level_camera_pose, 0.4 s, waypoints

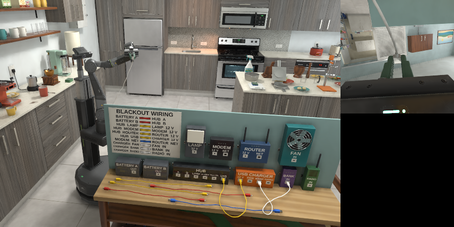R -281 392 1971, 22 18 -96, 97 0 23, 16. Base. Camera 983, 1 40 92, 100 -2 0
R430598743522518404597500523016 B500500500

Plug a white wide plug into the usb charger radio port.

R430598743522518404597500523000 B499458540
